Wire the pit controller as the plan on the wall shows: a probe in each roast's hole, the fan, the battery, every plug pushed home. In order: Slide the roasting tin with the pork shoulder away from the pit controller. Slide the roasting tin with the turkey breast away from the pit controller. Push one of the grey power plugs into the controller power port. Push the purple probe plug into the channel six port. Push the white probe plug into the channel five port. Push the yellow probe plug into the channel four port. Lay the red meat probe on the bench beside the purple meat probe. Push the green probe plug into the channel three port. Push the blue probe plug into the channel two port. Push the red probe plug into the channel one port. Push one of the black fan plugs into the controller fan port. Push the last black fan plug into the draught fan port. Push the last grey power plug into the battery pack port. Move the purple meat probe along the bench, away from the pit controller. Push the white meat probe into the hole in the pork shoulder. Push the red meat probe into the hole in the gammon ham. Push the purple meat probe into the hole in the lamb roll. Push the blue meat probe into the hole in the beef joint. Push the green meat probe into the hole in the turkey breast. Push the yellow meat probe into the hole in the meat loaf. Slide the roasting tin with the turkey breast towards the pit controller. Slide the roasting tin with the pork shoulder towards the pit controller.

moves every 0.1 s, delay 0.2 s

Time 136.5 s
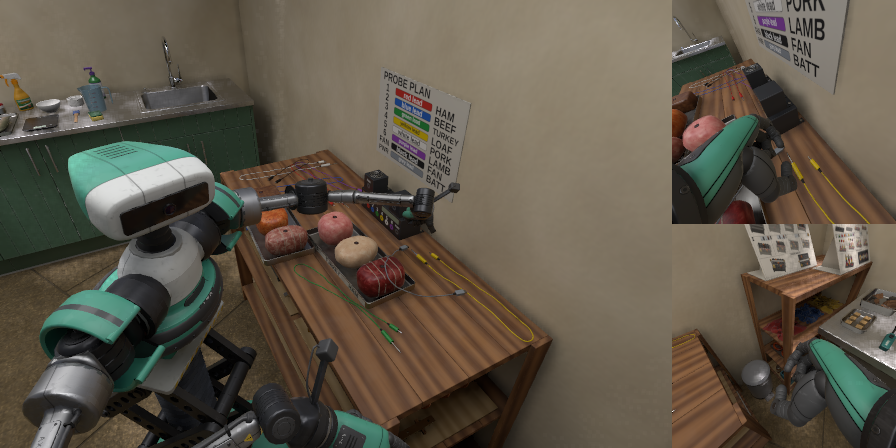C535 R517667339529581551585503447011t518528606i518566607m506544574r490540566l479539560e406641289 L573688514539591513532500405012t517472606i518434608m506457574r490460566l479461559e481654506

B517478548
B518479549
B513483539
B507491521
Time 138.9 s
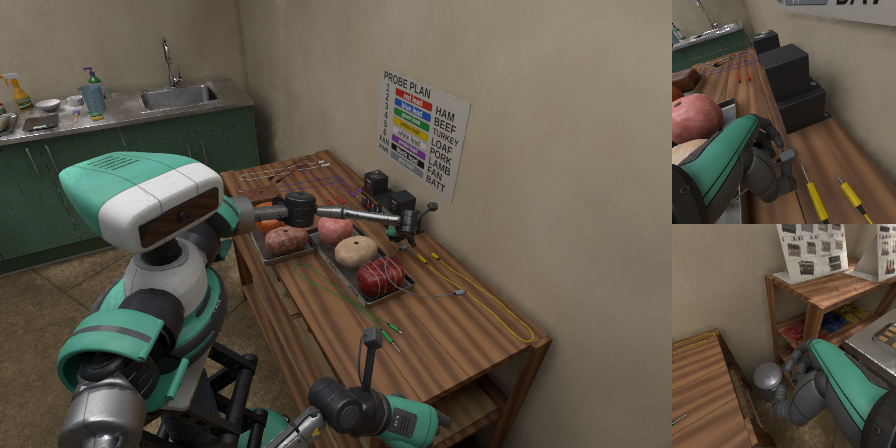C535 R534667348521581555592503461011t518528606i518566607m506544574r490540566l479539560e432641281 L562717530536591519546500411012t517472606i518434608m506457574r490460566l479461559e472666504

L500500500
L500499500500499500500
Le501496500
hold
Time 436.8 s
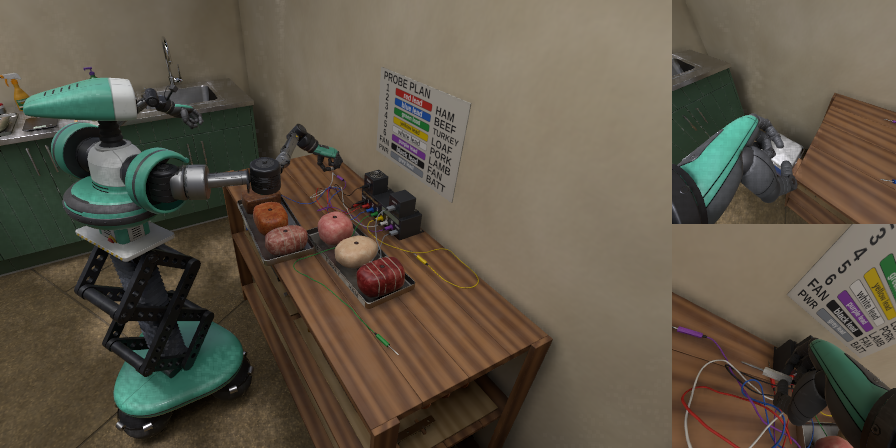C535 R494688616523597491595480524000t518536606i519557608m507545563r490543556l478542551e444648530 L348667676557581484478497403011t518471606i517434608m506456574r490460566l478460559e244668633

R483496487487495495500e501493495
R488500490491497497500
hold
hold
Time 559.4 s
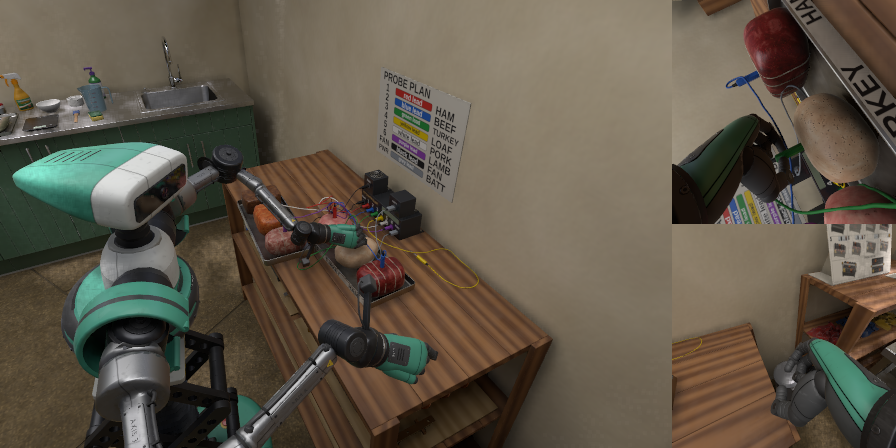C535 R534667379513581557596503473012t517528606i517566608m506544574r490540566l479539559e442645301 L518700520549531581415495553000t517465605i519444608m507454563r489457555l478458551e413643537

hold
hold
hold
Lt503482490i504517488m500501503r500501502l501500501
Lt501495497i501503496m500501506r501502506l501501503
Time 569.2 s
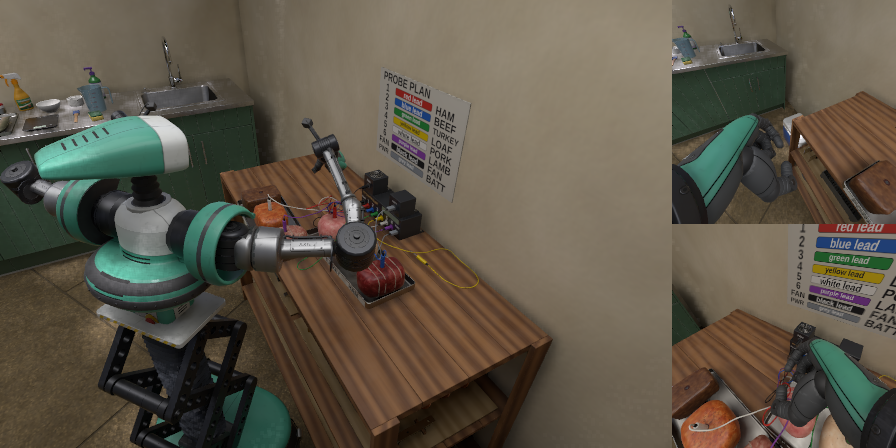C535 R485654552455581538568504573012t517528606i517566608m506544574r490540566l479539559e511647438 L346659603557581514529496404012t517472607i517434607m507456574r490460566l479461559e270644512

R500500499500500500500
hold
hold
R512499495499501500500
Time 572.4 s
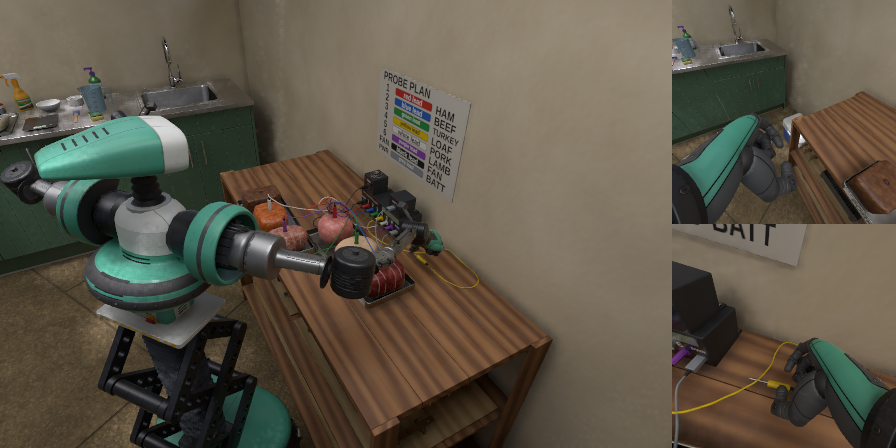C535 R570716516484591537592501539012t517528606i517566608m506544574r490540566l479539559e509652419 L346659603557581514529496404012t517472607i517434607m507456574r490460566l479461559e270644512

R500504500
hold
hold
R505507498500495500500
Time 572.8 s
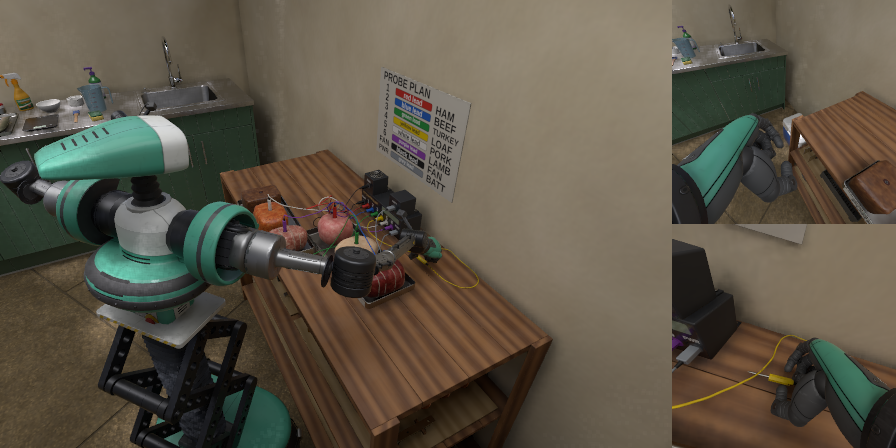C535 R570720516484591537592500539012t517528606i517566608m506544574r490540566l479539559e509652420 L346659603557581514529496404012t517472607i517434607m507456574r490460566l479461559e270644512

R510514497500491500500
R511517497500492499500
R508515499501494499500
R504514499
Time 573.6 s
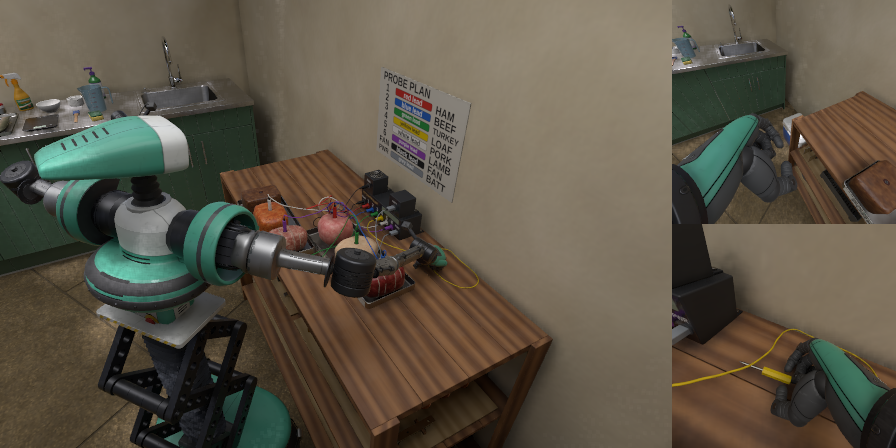C535 R574728515480591536587500550012t517528606i517566608m506544574r490540566l479539559e509657425 L346659603557581514529496404012t517472607i517434607m507456574r490460566l479461559e270644512

hold
Rt500502501i500497500
Rt500504500i501495500
hold
Rt500504500i501495500
Ri500495500
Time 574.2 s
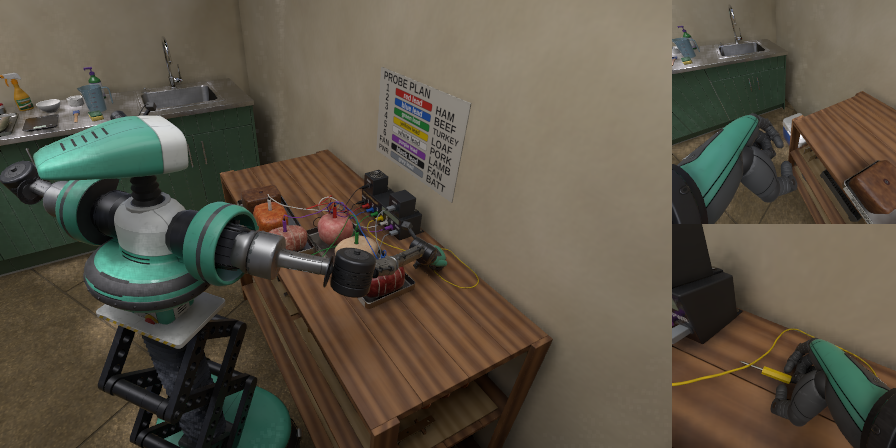C535 R574728515480591535587500550008t518530606i518563608m506544574r490540566l479539559e509657425 L346659603557581514529496404012t517472607i517434607m507456574r490460566l479461559e270644512

Ri500495500
Rt499502500i500495500
Rt500503499i501496498r500500499
Rt501513493i503488492m500500497r500500497l500500498
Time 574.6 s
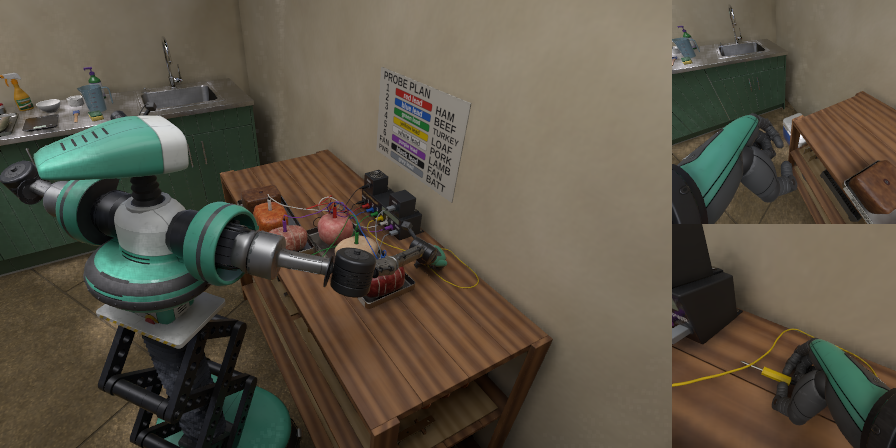C535 R574728515480591536587500550003t518533606i518558608m506544574r490540566l479539559e509657425 L346659603557581514529496404012t517472607i517434607m507456574r490460566l479461559e270644512

Rt502521487i504481486
R501501499t503522486i505480485m500500497r500500497l501500497
R503498495t503523486i505478485m500500497r500500497
R505494491m500500497r500500497l501501498
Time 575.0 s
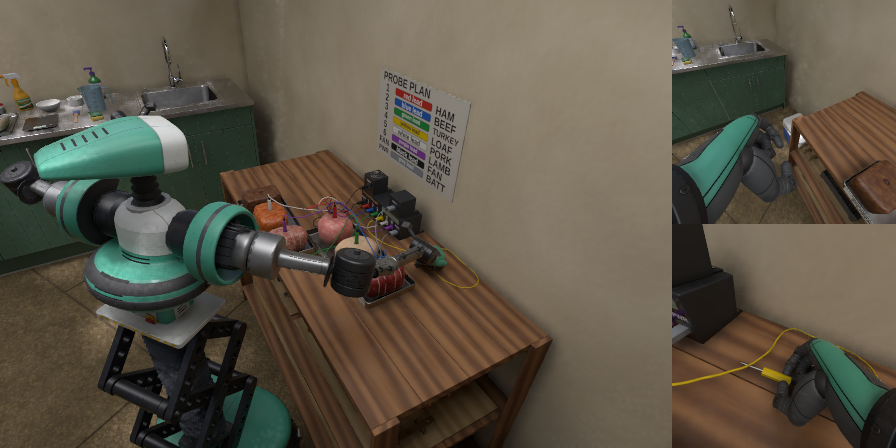C535 R574728515480591535587500550000t518535605i519556607m506544571r490540563l479539558e509657426 L346659603557581514529496404012t517472607i517434607m507456574r490460566l479461559e270644512

R506485489t502521487i505479486m500500497r500500497l500500498
R506477489t502518489i504483488m500500497r500500497l500500498
R504474492500501500500t501514492i503487491m500500497l500500498
R501476497t500510495i502489494m500500497r500501497l500501498
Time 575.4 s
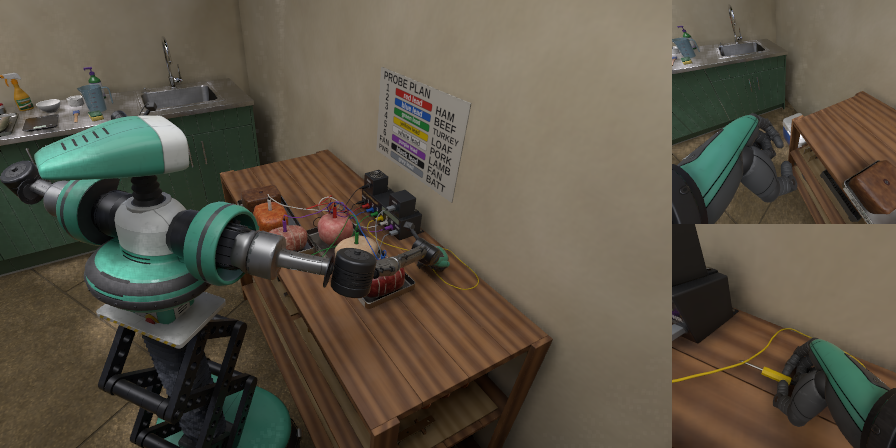C535 R576725511480591535587500550000t518535606i519556608m506544568r490540560l479540555e509654422 L346659603557581514529496404012t517472607i517434607m507456574r490460566l479461559e270644512

R501485500m500500497l500501498
R501494500t501511494l500501498
hold
Rm500501499r499501499l500501499
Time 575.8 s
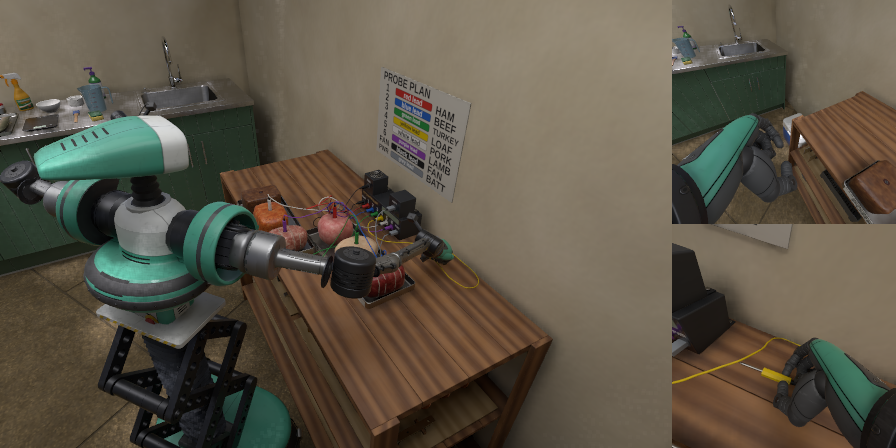C535 R577717510480591535587500549000t518535606i519556608m506544564r490541557l479541552e509652421 L346659603557581514529496404012t517472607i517434607m507456574r490460566l479461559e270644512

R499497500500499500500
R497485499499498498500
R494471499499496495500r500502500
R491455499498495492500
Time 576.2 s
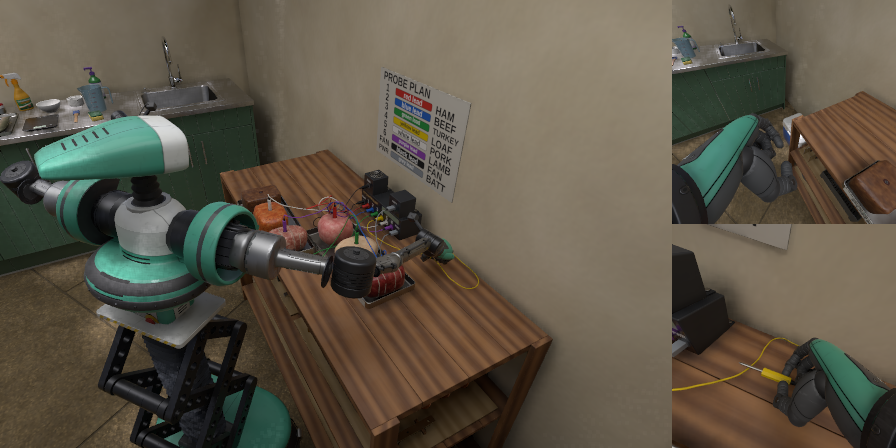C535 R577716510480591535587500550001t518535606i519556608m506545563r490541556l478542551e509651420 L346659603557581514529496404012t517472607i517434607m507456574r490460566l479461559e270644512

R489446498498493491500
R489441498497492490500t502514493i503487492
R488441499497492490500t502516491i503485490
R485442502497492490500t502518489i504483488
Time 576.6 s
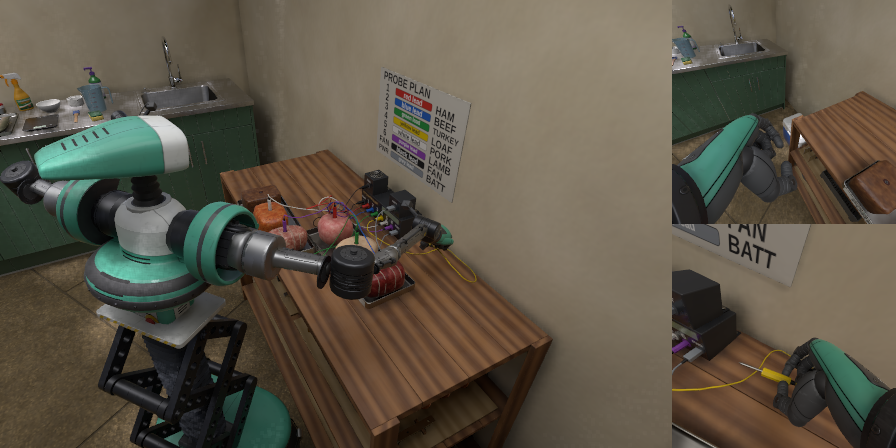C535 R574698509488594531582492556001t518535606i519556608m506545563r490543556l478542551e507645412 L346659603557581514529496404012t517472607i517434607m507456574r490460566l479461559e270644512

R482443506497493490500t503521487i505481486
R477447512497492489500t503523485i505479484
R472451518497491488500t503524484i505478483
R467458526496490487500
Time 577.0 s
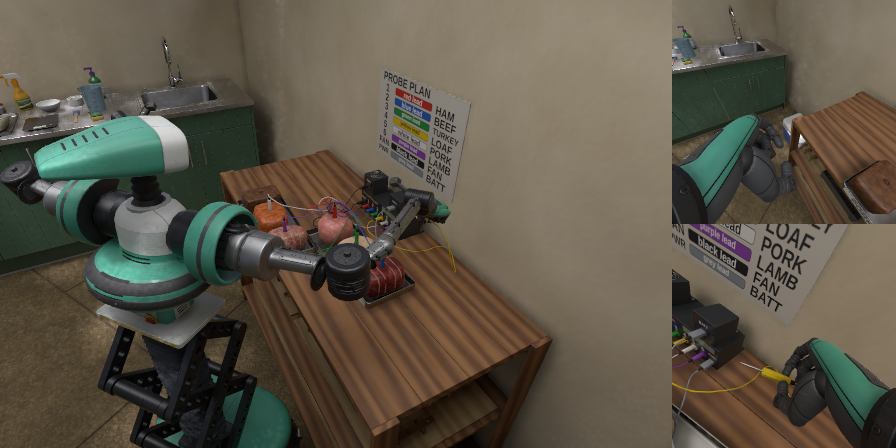C535 R568675510500596527574482565000t518535606i519556608m506545563r490543556l478542551e506641409 L346659603557581514529496404012t517472607i517434607m507456574r490460566l479461559e270644512

R463465532496489486500
R459475538496489485500t502520487i504481486r500500499
R458482540496489484500t502516491i503484490m500501498r500501498l500501499
R457487542496488484500t501511494i502488493e508509531
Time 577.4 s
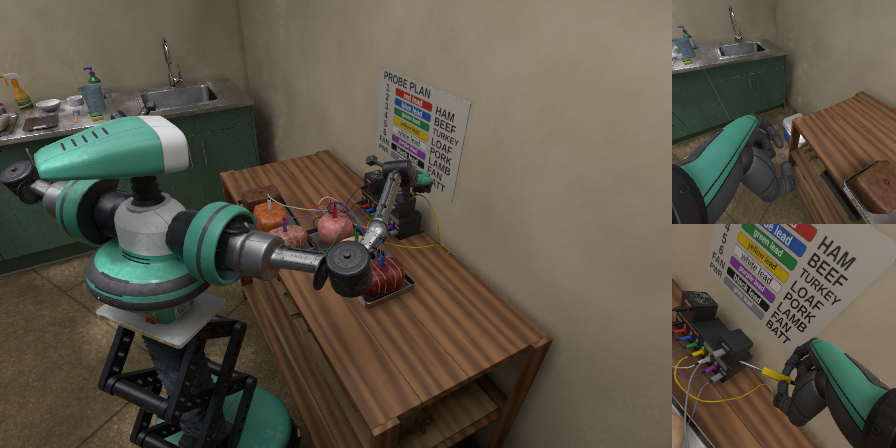C535 R555658521515596522559473576000t518535606i519556608m506545563r490543556l478542551e508643415 L346659603557581514529496404012t517472607i517434607m507456574r490460566l479461559e270644512

R457490542496488484500t501510494i502489493m500500499e507505534
R455493542496488484500m500500501e505506537
R455495541496489484500t502511494r500500501l500499501e503508540
R454496541496489485500e501507540
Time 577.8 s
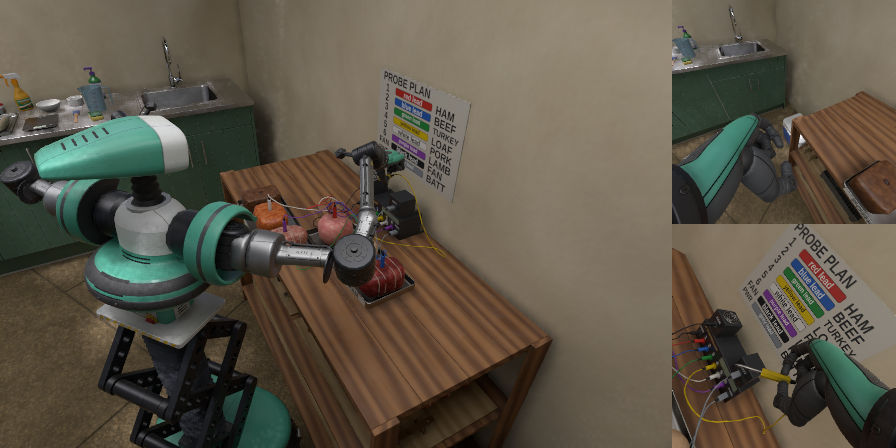C535 R538653537533592521540467586001t517535606i522556608m506545561r490544555l478543550e511647428 L346659603557581514529496404012t517472607i517434607m507456574r490460566l479461559e270644512

R454497540496489485500
R454500539496490485500
R454501538496490486500
R453502538497490486500
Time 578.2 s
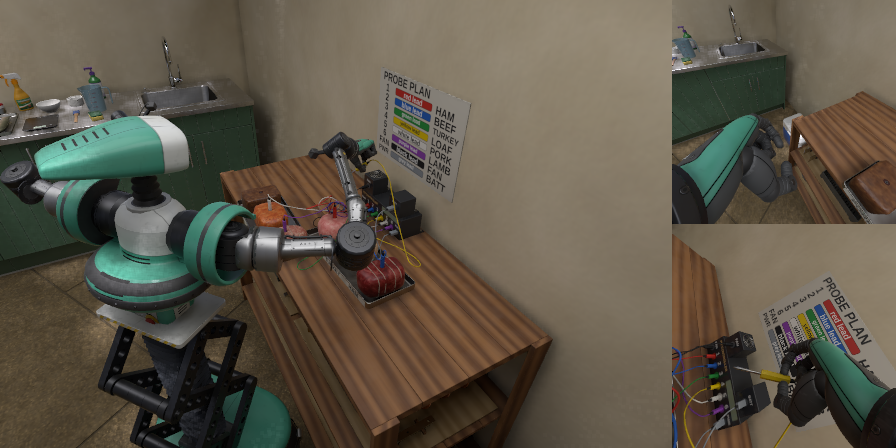C535 R520651554549584522518466592001t518535606i522556608m506546562r490544556l477542551e510649446 L346659603557581514529496404012t517472607i517434607m507456574r490460566l479461559e270644512

R453504537497490486500
R451506536496490486500e486500540
R451506534496490486500t503512493l501500500
R450507532497490486500
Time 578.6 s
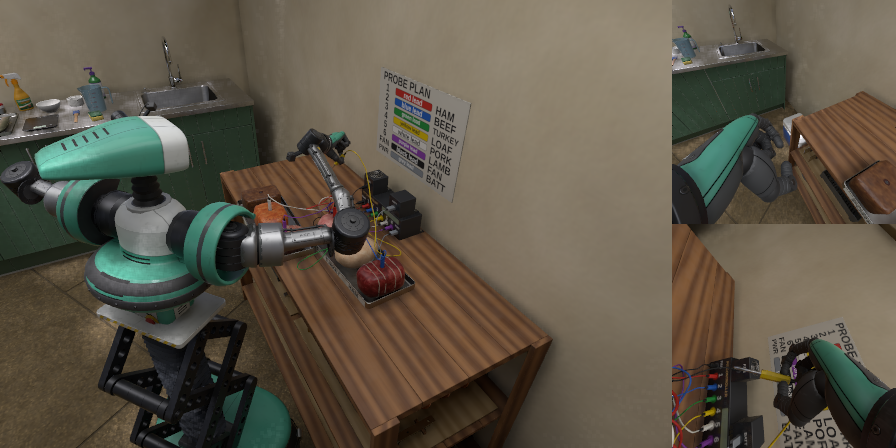C535 R502652570562575525499469595001t518535606i522556608m506546562r490544556l477542551e506651463 L346659603557581514529496404012t517472607i517434607m507456574r490460566l479461559e270644512

R449510530497490486500
R448511528497491488500
R447513526497492489500e475499534
R447515523498493490500e474499531
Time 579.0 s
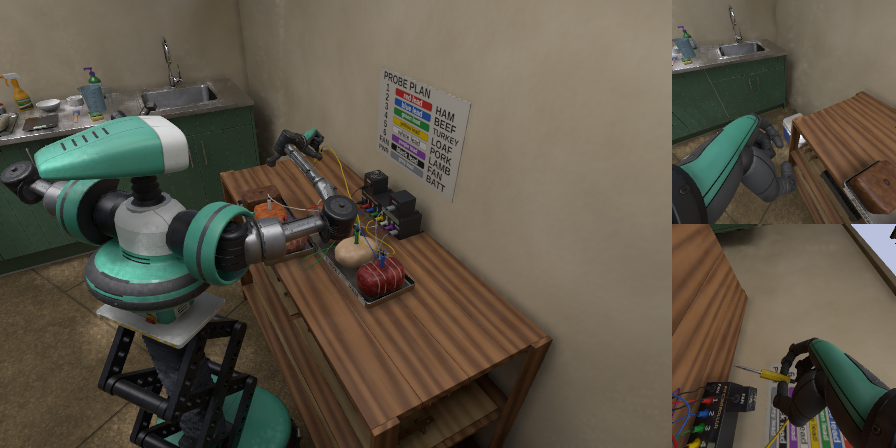C535 R481655583572563530480476595001t518535606i522556608m506546562r490544556l478542551e497651479 L346659603557581514529496404012t517472607i517434607m507456574r490460566l479461559e270644512

R447516521498493491500t504512494e472502529
R446516520498493491500e469503528
R446518519498493491500e467502527
R446518518498493491500t503513493i499488492
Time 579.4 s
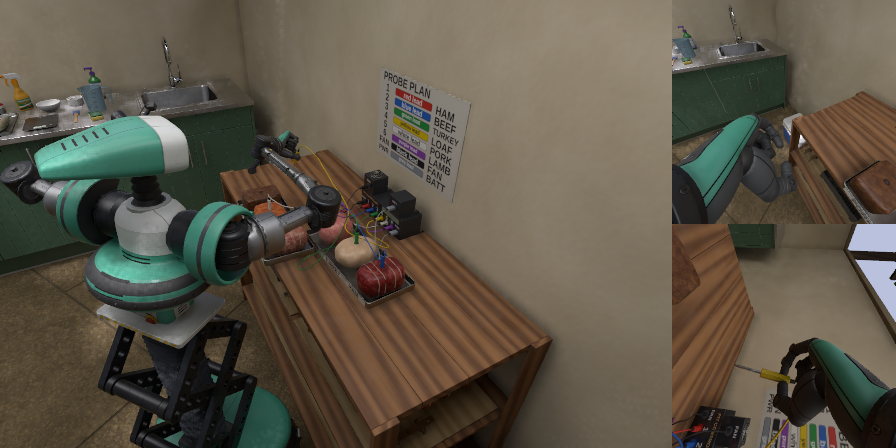C535 R460661593576554535469483593001t519534606i522556608m506546562r490544556l478542551e485651491 L346659603557581514529496404012t517472607i517434607m507456574r490460566l479461559e270644512

R446519517498493491500t503516491i500485490
R447521517498493491500t503518490i501484489
R450524516498493491500t502520488i504483488
R460530512t501522486i504481486e467508513
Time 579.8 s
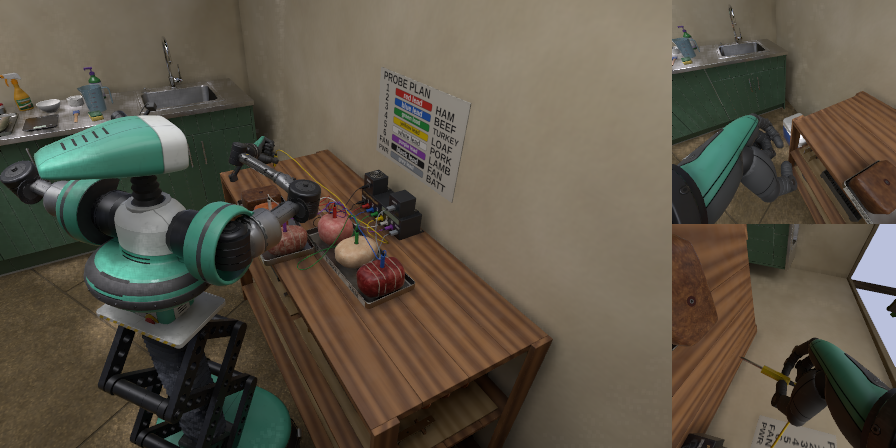C535 R438668600579545541458491591001t521535606i519556608m506546562r490544556l478542551e470653501 L346659603557581514529496404012t517472607i517434607m507456574r490460566l479461559e270644512

R472535508t501523484i505479484
R485533505500499500500t501523485
R493526502t501521487i505480486
R499515500t501517490i504483489m500500499r499500499l500500499
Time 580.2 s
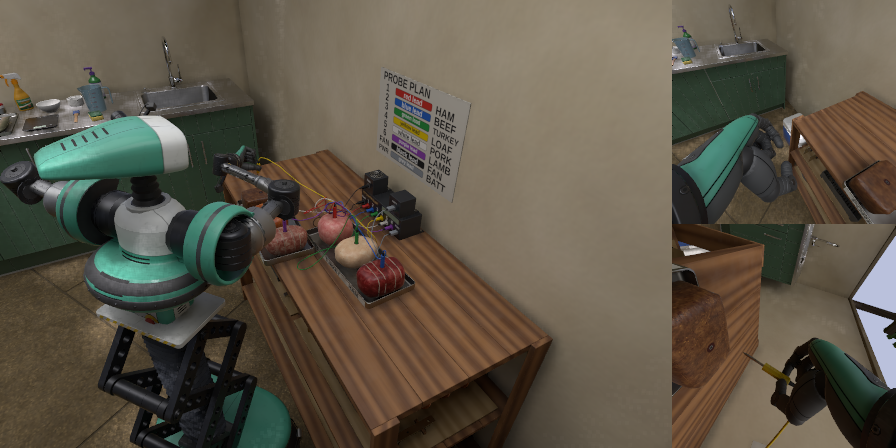C535 R423681605580541544454496589000t522536605i519556608m506546562r490544556l478542551e458657505 L346659603557581514529496404012t517472607i517434607m507456574r490460566l479461559e270644512

Rt500513493i503487492r499500498l500501499
Rt499510495i502490494r500500499
R500500500
Rm500500501r500500501l501499501
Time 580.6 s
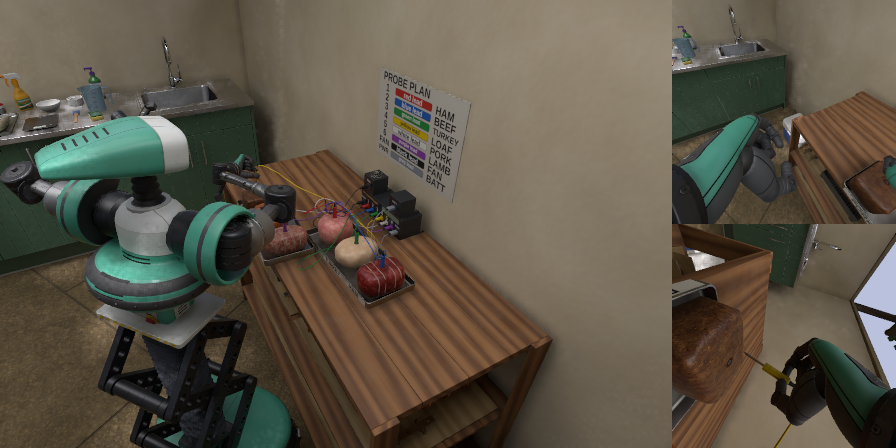C535 R422686606580541544453496588000t522536606i518556608m506546561r489544555l478542550e458659505 L346659603557581514529496404012t517472607i517434607m507456574r490460566l479461559e270644512

hold
R500499499499500499500
R501499500497501497500
R502500500496501494500
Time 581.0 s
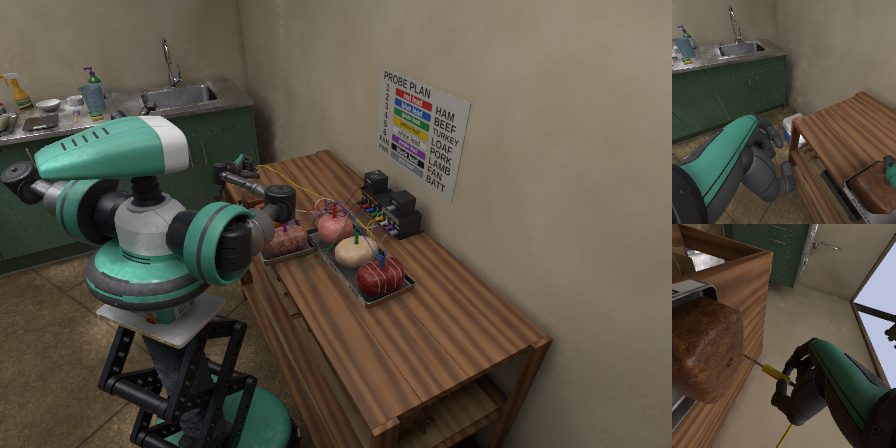C535 R422686606580541544453496588001t521535606i518557608m506546562r490544555l478542550e458659505 L346659603557581514529496404012t517472607i517434607m507456574r490460566l479461559e270644512

R502500501494501492500
R501500500493500491500
R502500500494500493500
R502500500496500495500
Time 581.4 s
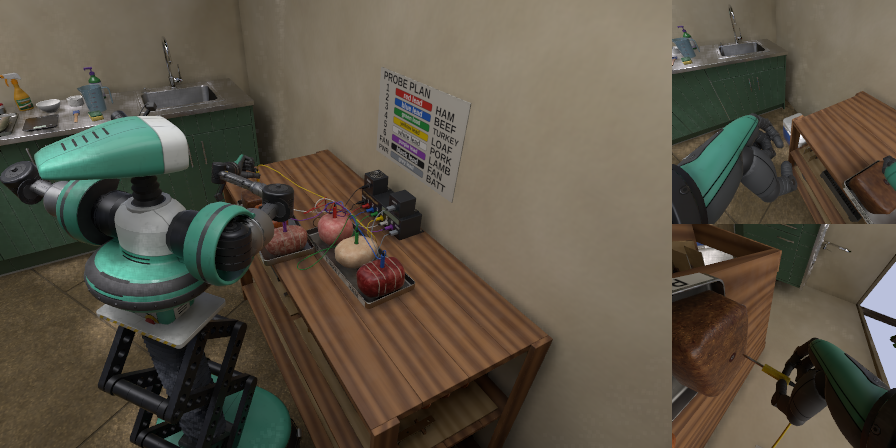C535 R423686606584536541454506589001t521535606i518557608m506546562r490544556l478542551e455658506 L346659603557581514529496404012t517472607i517434607m507456574r490460566l479461559e270644512

hold
hold
hold
R500503499
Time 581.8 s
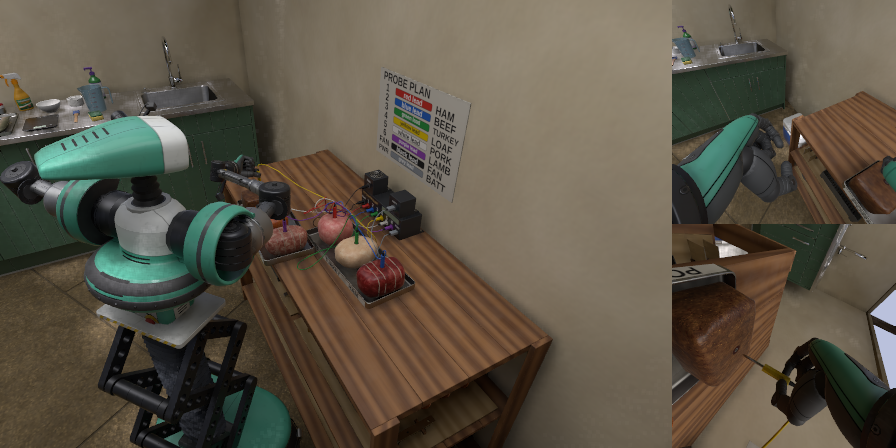C535 R424686606586533539455513588001t521535606i518557608m506546562r490544556l478542551e454657507 L346659603557581514529496404012t517472607i517434607m507456574r490460566l479461559e270644512

R499506499
R499507500t499510495i503489493
R500505500
R500505500
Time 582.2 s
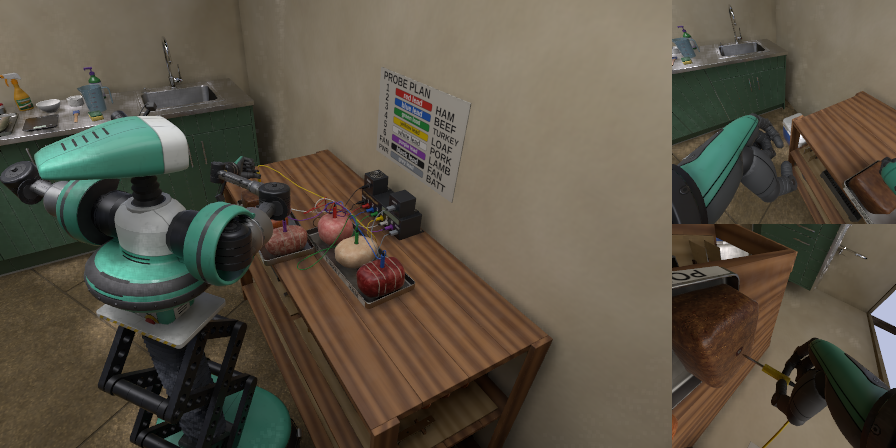C535 R424688606586533539455513588001t520535606i521557608m506546562r490544556l478542551e453658507 L346659603557581514529496404012t517472607i517434607m507456574r490460566l479461559e270644512

R500505500
R500505500
R501504500t504511494i495490494
R500503499
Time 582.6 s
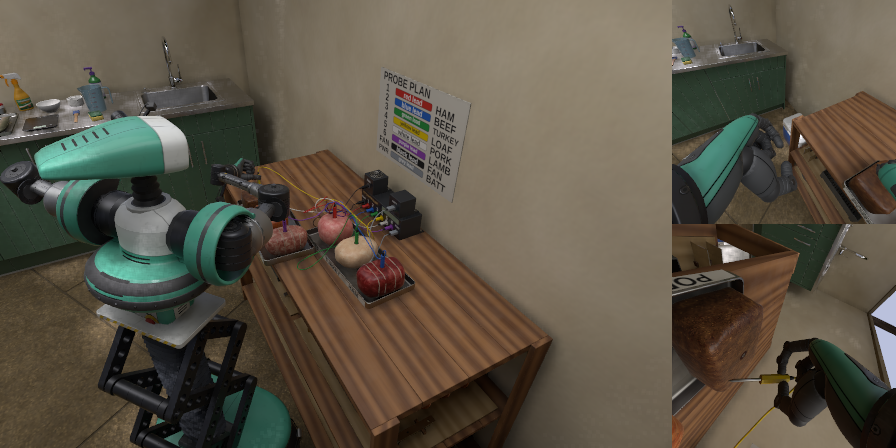C535 R424690606586533539455513588000t517535606i527555607m506546562r490544556l478542551e453659506 L346659603557581514529496404012t517472607i517434607m507456574r490460566l479461559e270644512

hold
Rt504513493i503489493
Rt504515491i503486491
Rt505518490i504484490
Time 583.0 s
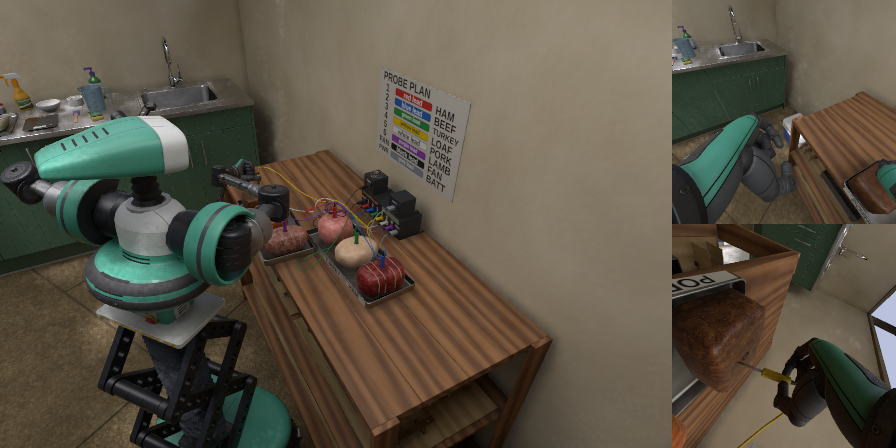C535 R423691605586533539455513588001t518535606i519556608m506546562r490544556l478542551e453660506 L346659603557581514529496404012t517472607i517434607m507456574r490460566l479461559e270644512

R501500500t505521487i505481487
R501496500t505523485i505480485
R500491500t505524484i505479484e501492501
R500487500t504522486i505480486
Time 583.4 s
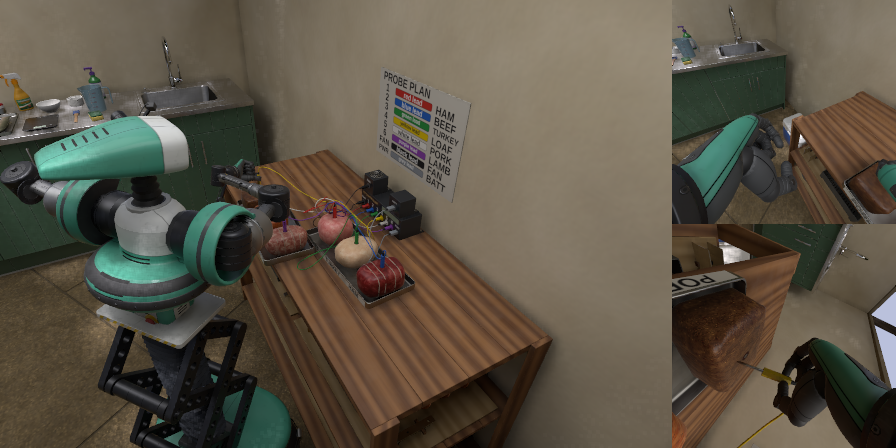C535 R424690605586533539455513588001t519535606i519556608m506546562r490544556l478542551e453659506 L346659603557581514529496404012t517472607i517434607m507456574r490460566l479461559e270644512

R500487500t502517490i504483489m500500499r500500499
R500492500t501513493i503487492r500501498l500501499
Rt500510495i502490494r500500499
hold
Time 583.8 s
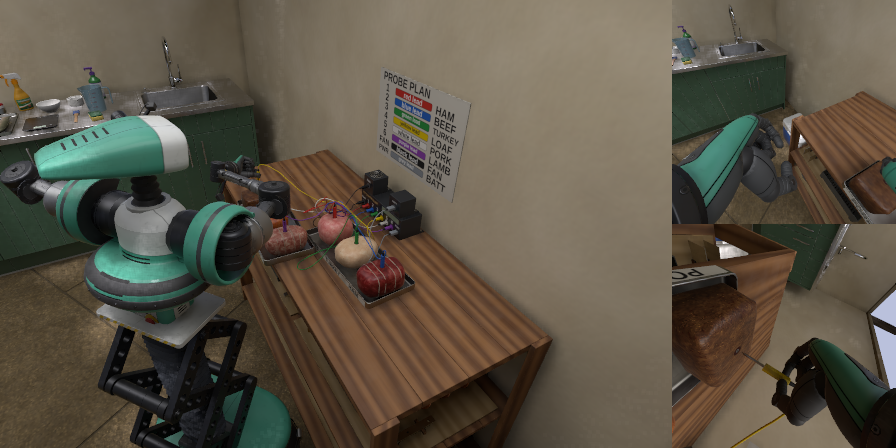C535 R424686606586533539455513588001t520535606i519556608m506546561r490544555l478542550e454657507 L346659603557581514529496404012t517472607i517434607m507456574r490460566l479461559e270644512

Rm500500501r500500501l500500501
R500500500
R502502502
R504505504
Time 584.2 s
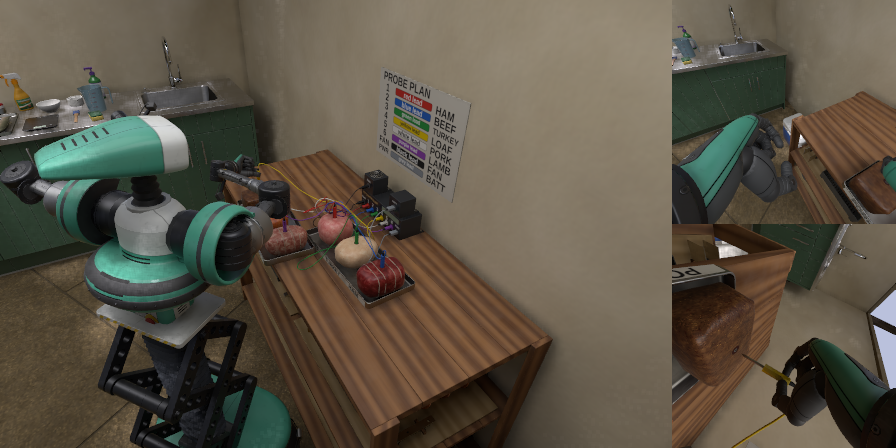C535 R424686606586533539455513588001t520535606i519556608m506546562r490544555l477543550e453657507 L346659603557581514529496404012t517472607i517434607m507456574r490460566l479461559e270644512

R504505504
R503505503
R501504502
R501504501
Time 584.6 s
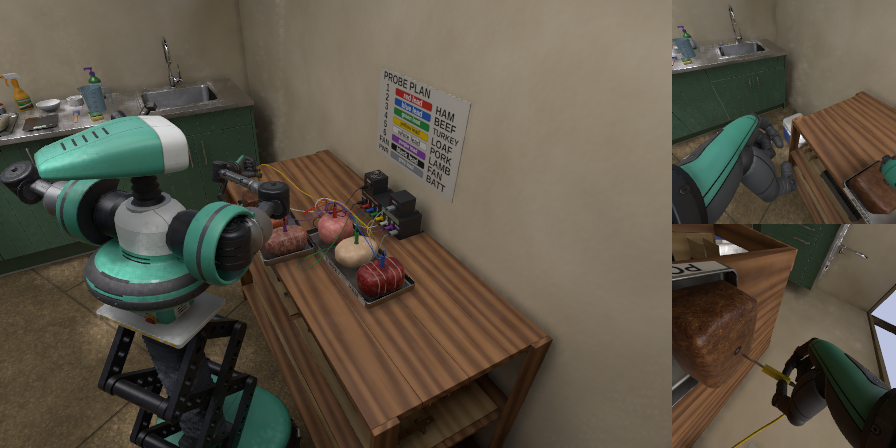C535 R425688607586533539455513588001t520535606i519556608m506546562r490544556l477543551e453657507 L346659603557581514529496404012t517472607i517434607m507456574r490460566l479461559e270644512

R500504499501500499500
R500505499
R499505499502500499500
R499504499
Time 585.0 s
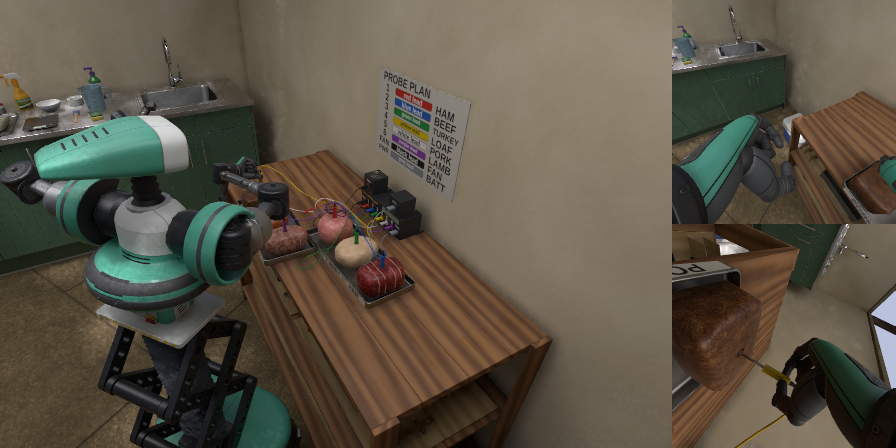C535 R425690607586532539455513588001t520535606i519556608m506546562r490544556l477543551e453658507 L346659603557581514529496404012t517472607i517434607m507456574r490460566l479461559e270644512

R499503499
R500501499
hold
hold
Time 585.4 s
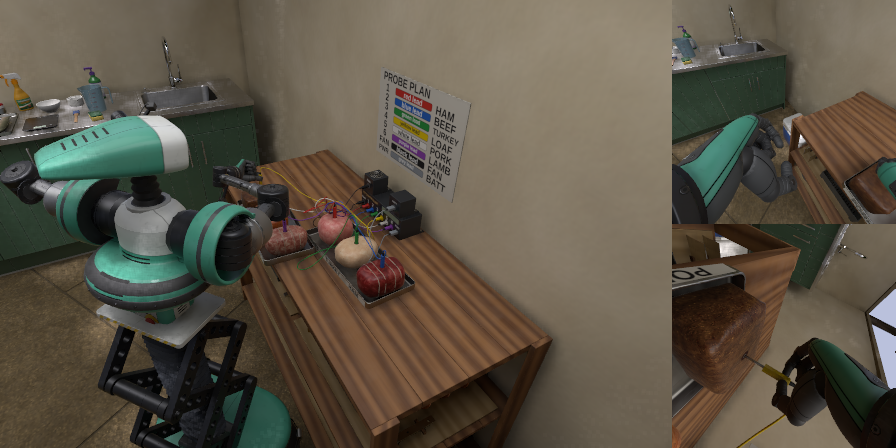C535 R425691607586531540455512589001t520535606i519556608m506546562r490544556l477543551e452659506 L346659603557581514529496404012t517472607i517434607m507456574r490460566l479461559e270644512

R499504497503499497500e501508498
R497509495507498495500e501516497
R497513495507499495500t500512494i503488493r500499500l501499500e500519496
R498513497504499497500e498517496
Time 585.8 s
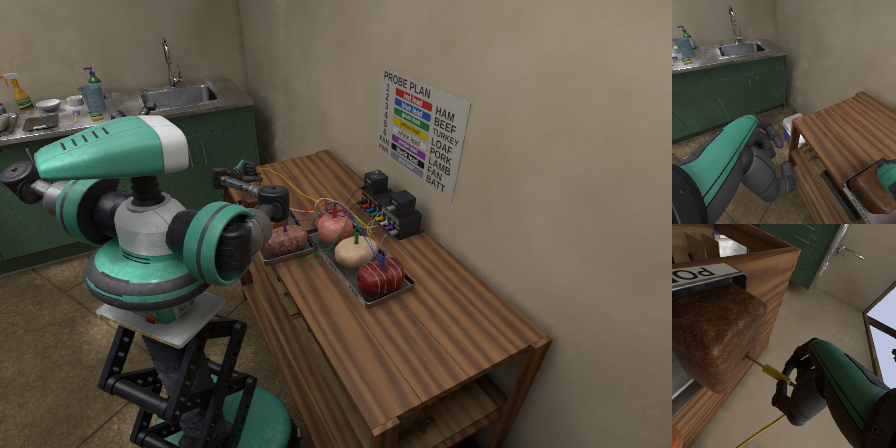C535 R424692606587527542454509588001t520535606i519556608m506546562r490544556l477543551e453662506 L346659603557581514529496404012t517472607i517434607m507456574r490460566l479461559e270644512

R500516499502500498500t501514492i503486491e496516496
R501517500t501517490i504484489e496513496
R500521499t502519489i504482487
R501520500t503521487i505480485
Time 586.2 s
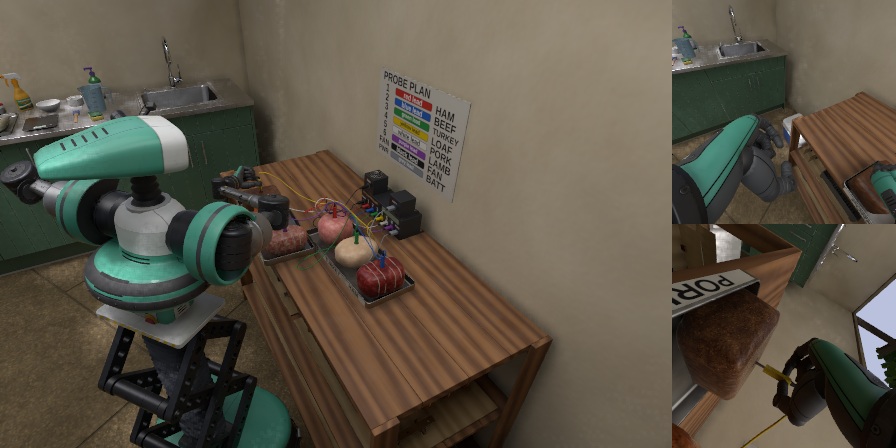C535 R424697606587522544454506589001t518535605i519556608m506546562r490543556l478542551e452668504 L346659603557581514529496404012t517472607i517434607m507456574r490460566l479461559e270644512

R501514500t503523485i505478483
R501509500
R501505500498500500500
R501501500t503522485
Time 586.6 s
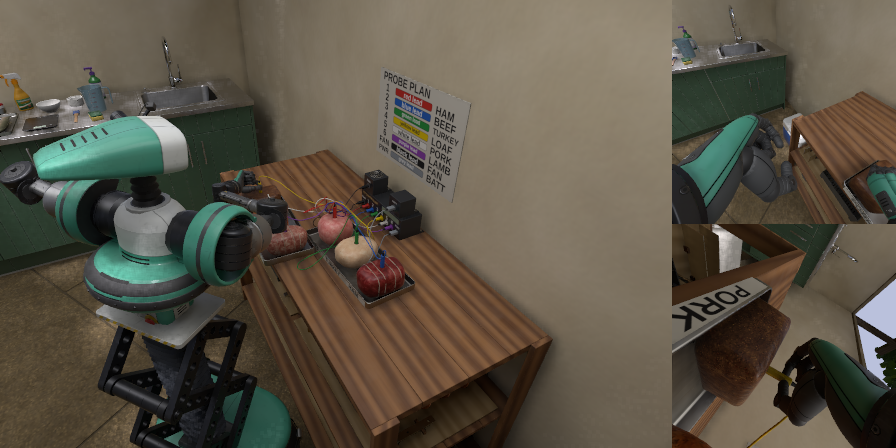C535 R424700606587521544454505589000t518536605i519557608m506546562r490543556l478542551e451670504 L346659602557581514529496404012t517472607i517434607m507456574r490460566l479461559e270644512

hold
R501501500
hold
hold
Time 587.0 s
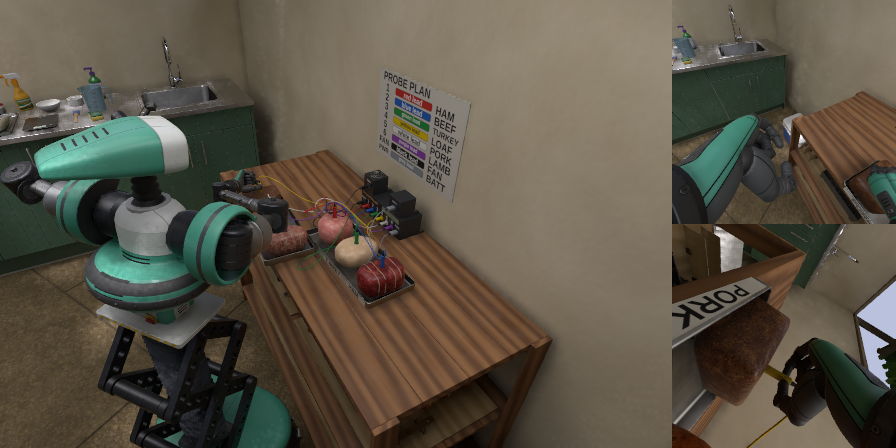C535 R424699606587522544454507589000t519536605i519557608m506546562r490543556l478542551e451669504 L346659603557581514529496404012t517472607i517434607m507456574r490460566l479461559e270644512

R501501500t502517490i504482488
R500500499t500506497i501493497
R495499497t500499500i500500501
R488497493t500499500i500501500
R477492488t500498500i500501499
R472483485501500501500t500498500i500502499
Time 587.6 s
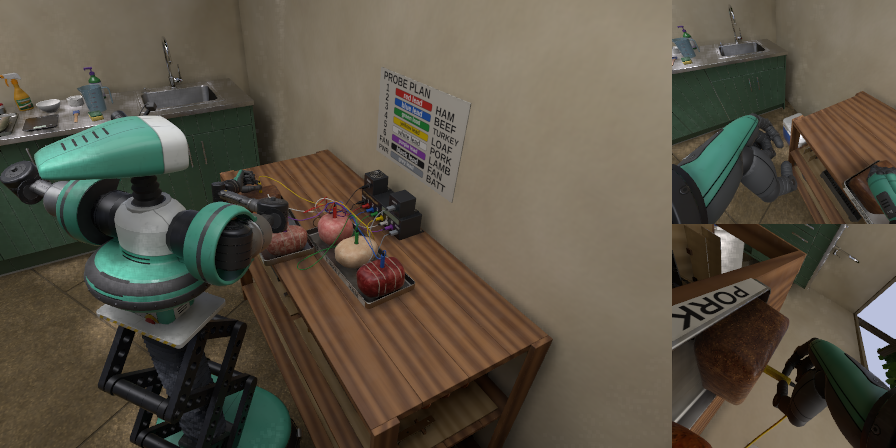C535 R422699605587522543454507589002t519535606i518558609m506546562r490543556l478542551e451670504 L346659603557581514529496404012t517472607i517434607m507456574r490460566l479461559e270644512

R477466488503500507500t499493502i499508500m500499505r500498504l500499504
R488451492504500514500t499495501i499507500m500499506r500499504l500499503e510482504
R498444488505500518500t499497500m500498508r500498507l501498506e522473503
R503449478506500518500m500499507l500500503e529477499
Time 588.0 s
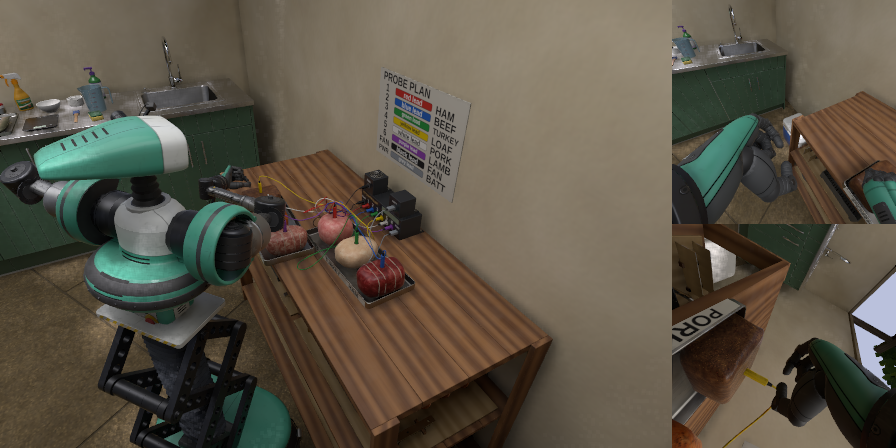C535 R413687600585529545453500588010t518529607i518564608m506545566r490541559l478541553e450666505 L346659603557581514529496404012t517472607i517434607m507456574r490460566l479461559e270644512

R504467463506500518500r500500504l500500503e533494492
R505485452506501518500m500500503r500500502l500500502e534509487
R505496454505501515500r500500502
R504499465503501511500
